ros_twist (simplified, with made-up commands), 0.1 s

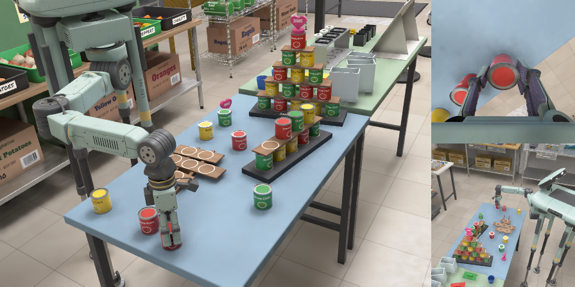R 813 -104 45, 0 0 -100, 94 -35 0, 52. Base. Camera 1637 -418 769, -76 43 -48, 53 84 -8

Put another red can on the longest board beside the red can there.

twist: {linear: {x: -0.001, y: -0.001, z: 0.020}, angular: {x: 0.00, y: 0.00, z: 0.00}}
gripper: {position: 0.043}
cmd_vel: {linear: {x: 0.000, y: 0.000}, angular: {z: 0.00}}
